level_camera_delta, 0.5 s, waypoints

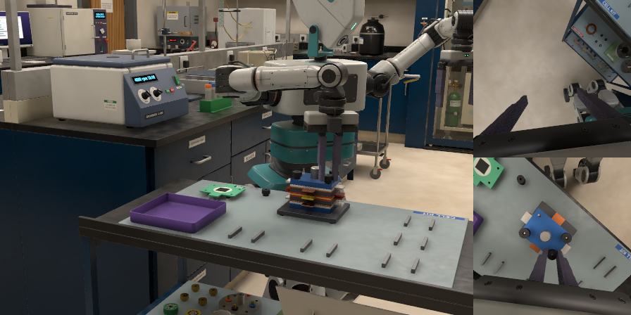R 239 397 1412, 0 100 0, 100 0 9, 22. L 715 265 1842, 0 100 0, -92 0 -40, 128. Base. Camera 521, 0 24 97, 100 -1 0

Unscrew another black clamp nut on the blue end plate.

R500500501500453500515 L500500500 B500500500
